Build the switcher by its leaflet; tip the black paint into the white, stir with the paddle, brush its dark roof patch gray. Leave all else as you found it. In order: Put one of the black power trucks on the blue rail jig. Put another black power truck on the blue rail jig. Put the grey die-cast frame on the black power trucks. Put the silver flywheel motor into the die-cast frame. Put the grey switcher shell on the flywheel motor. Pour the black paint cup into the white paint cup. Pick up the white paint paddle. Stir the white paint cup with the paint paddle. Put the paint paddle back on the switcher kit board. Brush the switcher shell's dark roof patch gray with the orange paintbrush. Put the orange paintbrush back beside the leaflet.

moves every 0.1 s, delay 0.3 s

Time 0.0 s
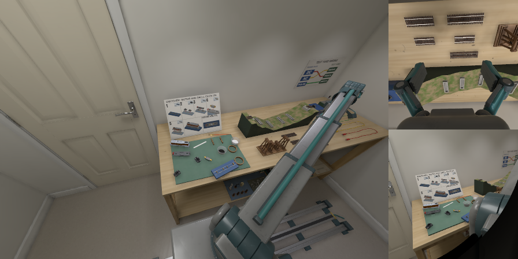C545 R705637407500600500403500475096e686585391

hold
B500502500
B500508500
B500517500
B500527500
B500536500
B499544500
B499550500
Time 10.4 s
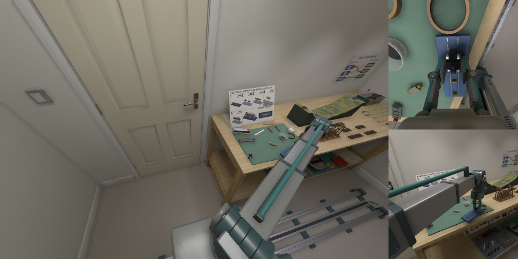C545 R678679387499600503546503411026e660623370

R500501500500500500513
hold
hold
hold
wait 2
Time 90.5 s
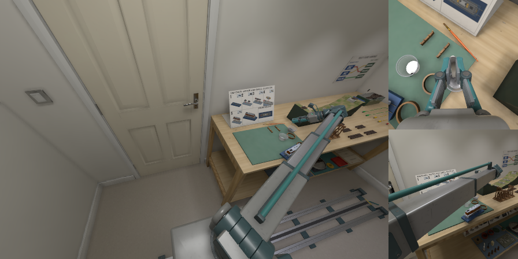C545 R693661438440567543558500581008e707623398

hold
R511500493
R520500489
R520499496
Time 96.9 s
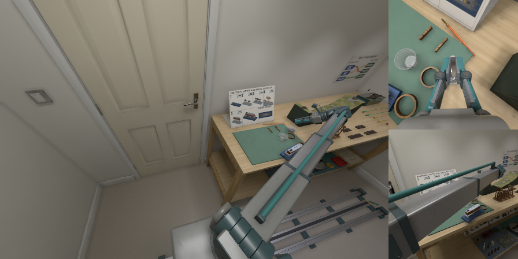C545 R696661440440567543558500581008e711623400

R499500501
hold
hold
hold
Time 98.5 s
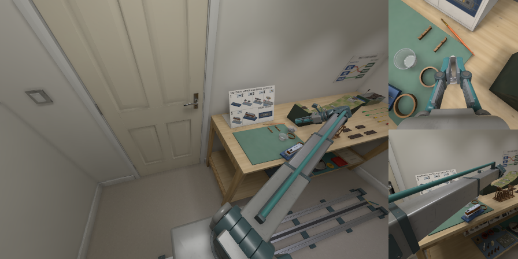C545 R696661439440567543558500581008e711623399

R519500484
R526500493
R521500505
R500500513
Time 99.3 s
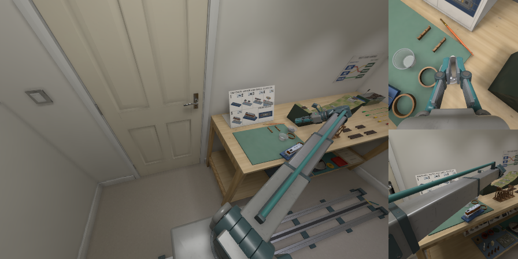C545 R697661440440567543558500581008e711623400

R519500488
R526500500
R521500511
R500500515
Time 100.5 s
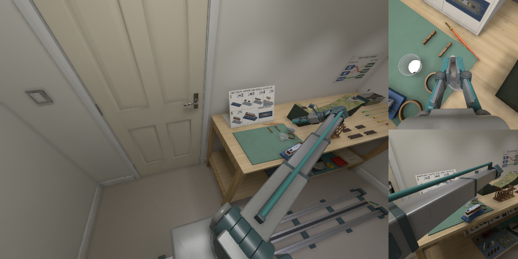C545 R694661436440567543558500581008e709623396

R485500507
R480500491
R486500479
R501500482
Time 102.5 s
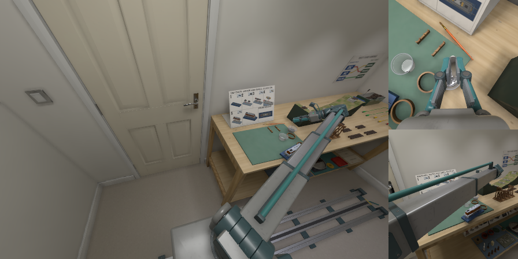C545 R695661442440567543558500581008e710623401

R517500491
R509500511
R496500524
R484500522
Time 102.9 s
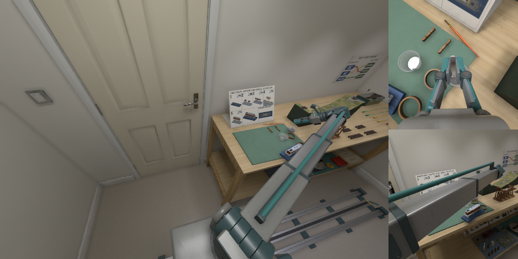C545 R696661435440567544558500581008e711624395

R481500509
R492500490
R506499478
R513500484
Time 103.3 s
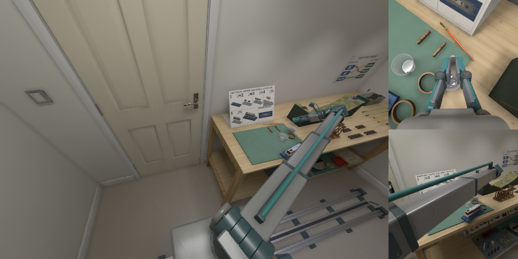C545 R694661441440567543558500581008e709623401

R513500495
R508500503
R504500504
hold
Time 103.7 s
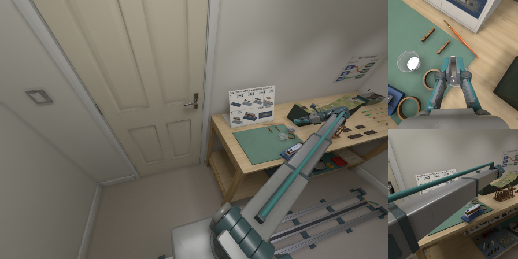C545 R696661437440567543558500581008e710623397

hold
hold
hold
hold
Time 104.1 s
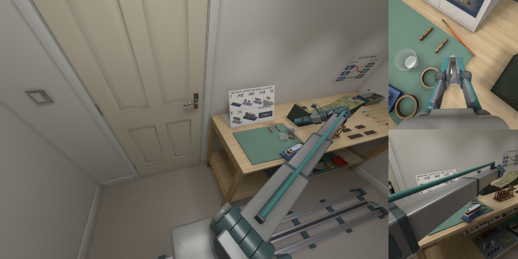C545 R697661437440567543558500581008e711623398

hold
R495500508
R490500515
R483500516
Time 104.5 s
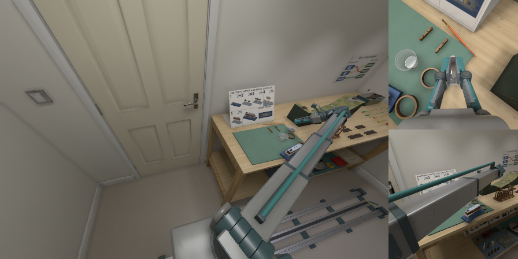C545 R697661437440567543558500581008e711623398

R481500509
R493500494
R509500484
R523500486
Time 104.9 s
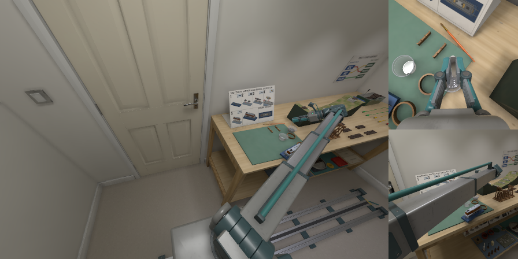C545 R693661442440567543558500581008e708623401

R525500495
R509500509
R490500517
R476500512
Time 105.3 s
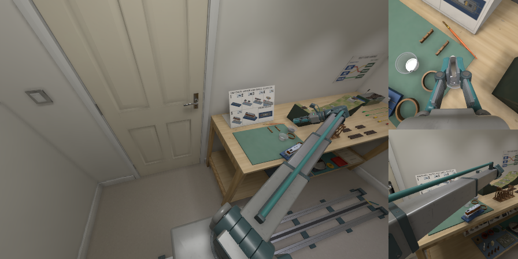C545 R697661438440567543558500581008e711623398

R474500502
R490500489
R509500485
R524500491
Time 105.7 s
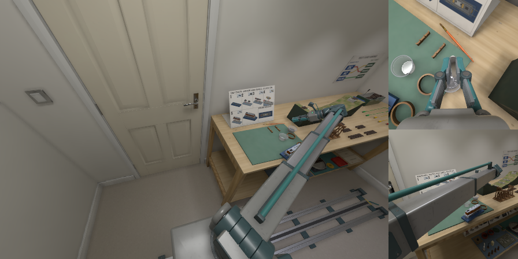C545 R693661441440567543558500581008e707623401

R527500502
R511500511
R491500514
R476500506
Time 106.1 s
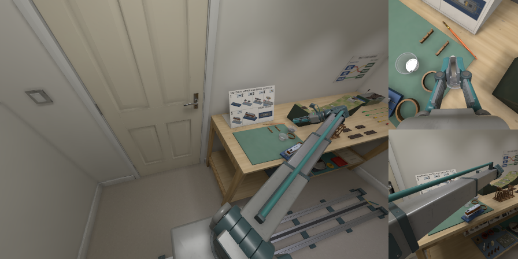C545 R697661438440567543558500581008e711623398

R474500495
R490500487
R508500487
R522500497
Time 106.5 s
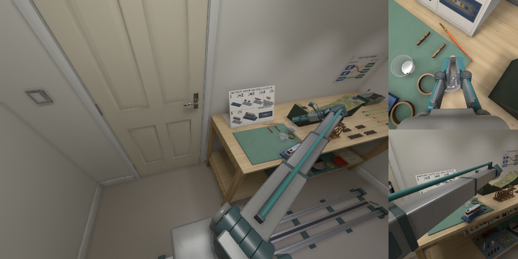C545 R693661441440567543558500581008e708623401

R525500509
R510500515
R493500513
R479500500
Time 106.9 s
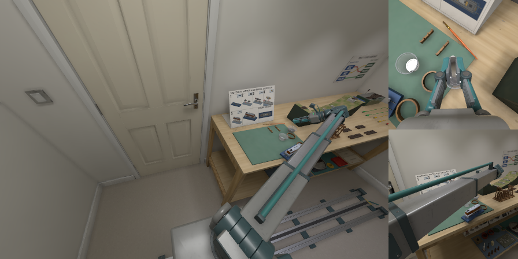C545 R697661439440567543558500581008e711623399

R478500487
R491500482
R507500486
R519500502
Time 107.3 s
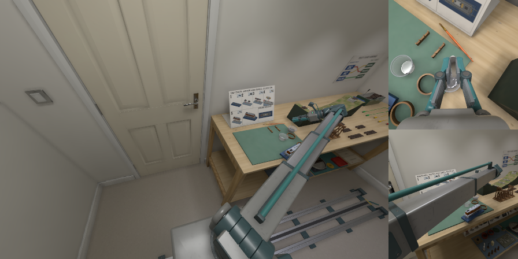C545 R693661441440567543558500581008e708623400

R520500516
R507500520
R492500515
R483500497
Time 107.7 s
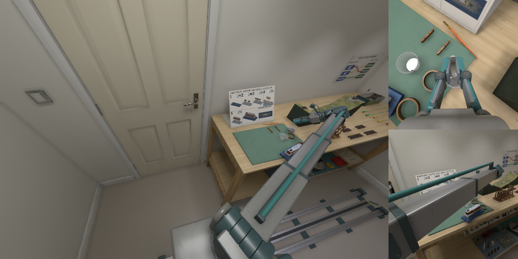C545 R697661439440567543558500581008e711623399

R484499482
R496500478
R509500484
R515500503
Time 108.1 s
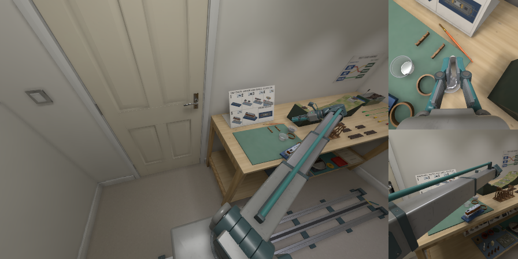C545 R693661441440567543558500581008e708623400

R513500519
R500500524
R489500517
R486500497
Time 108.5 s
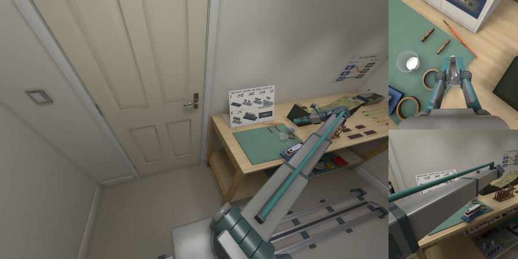C545 R696661439440567543558500581008e711623399

R491500480
R503500476
R513500483
R513500503
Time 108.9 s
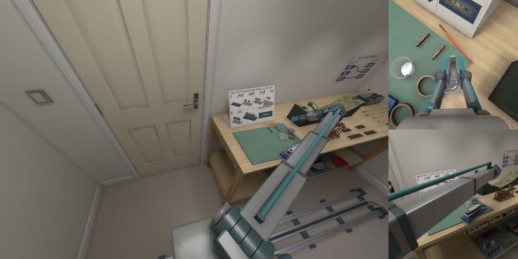C545 R693661441440567543558500581008e708623400

R506500520
R493500525
R484500518
R487500497
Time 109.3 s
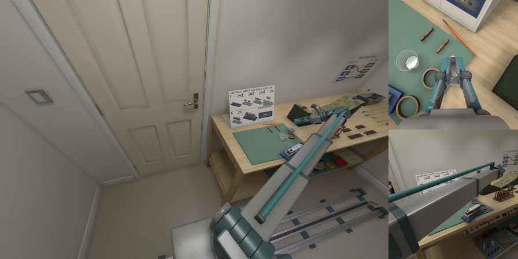C545 R696661439440567543558500581008e711623399

R496500481
R510500476
R519500483
R514500501
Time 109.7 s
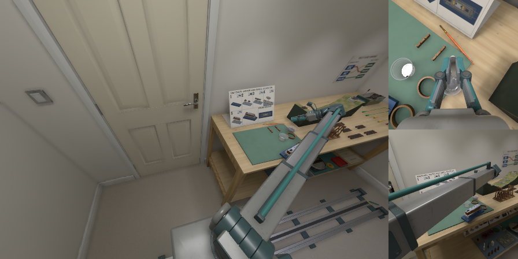C545 R693661441440567543558500581008e708623401

R502500518
R487500522
R480500516
R488500499
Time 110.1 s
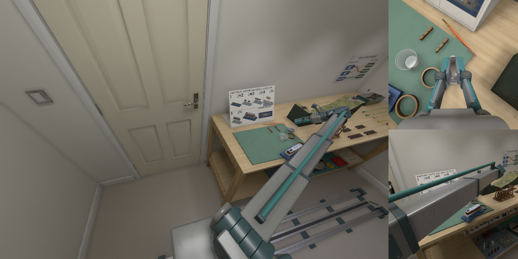C545 R697661439440567543558500581008e711624399

R500500488
R506500487
R506500492
hold
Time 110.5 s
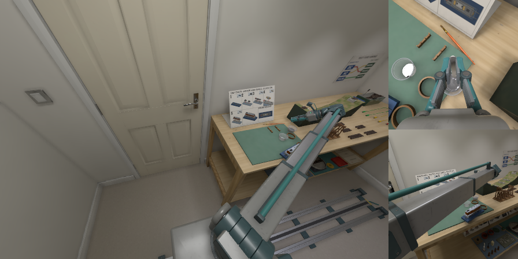C545 R693661441440567543558500581008e708623401

hold
hold
hold
hold
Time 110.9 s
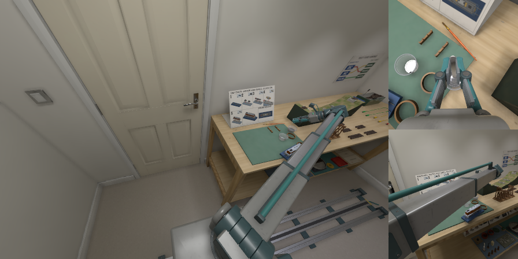C545 R694661439440567543558500581008e709623399

hold
hold
R507500497
R513500495
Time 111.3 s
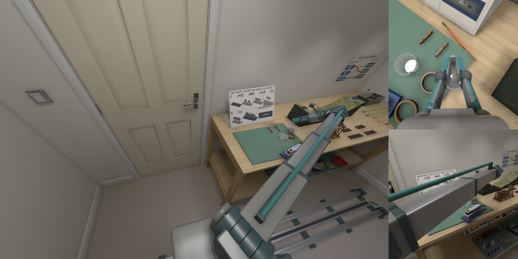C545 R694661439440567543558500581008e709623399

R511500501
R502500510
R486500514
R477500509
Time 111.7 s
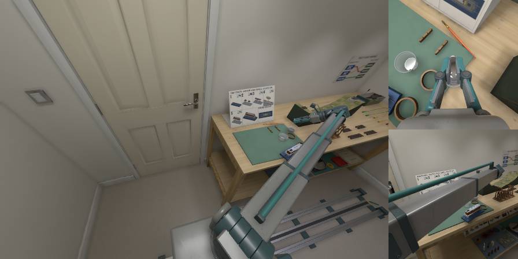C545 R697661438440567543558500581008e712623398

R484500496
R500500485
R519500485
R528500492
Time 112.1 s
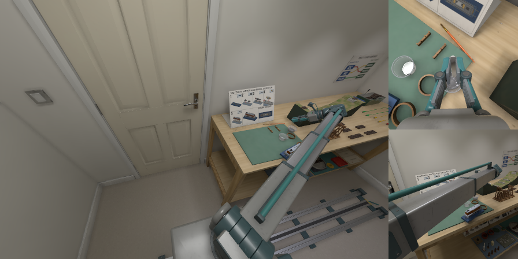C545 R692661441440567543558500581008e707623401

R518500505
R501500514
R481500513
R472500505
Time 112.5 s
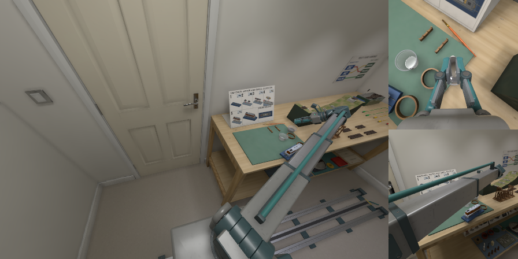C545 R699661438440567543558500581008e713623398

R481500492
R498500485
R518500490
R528500500
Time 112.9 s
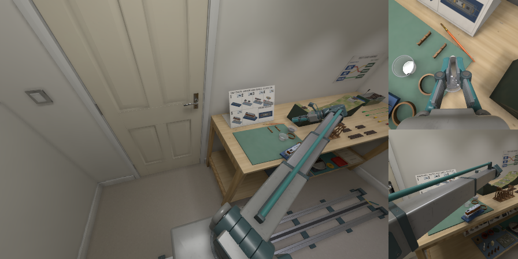C545 R692661440440567543558500581008e707623400

R519500511
R502500515
R483500508
R474500497
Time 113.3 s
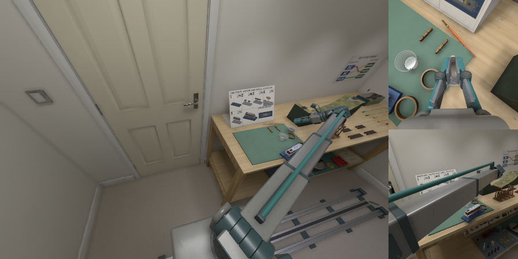C545 R699661439440567543558500581008e713623399

R483500486
R498499484
R516500493
R524500506
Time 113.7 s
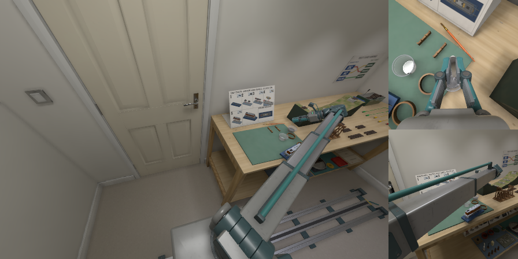C545 R693661440440567543558500581008e707624399

R516500516
R501500518
R485500506
R478500491
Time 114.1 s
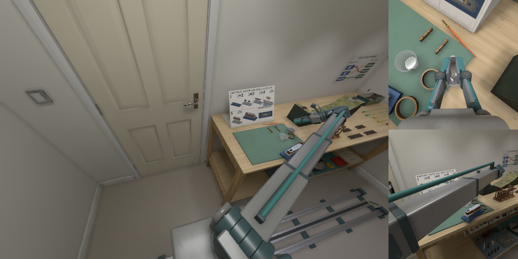C545 R698661439440567543558500581008e713623399

R487500481
R500500480
R514500495
R519500510
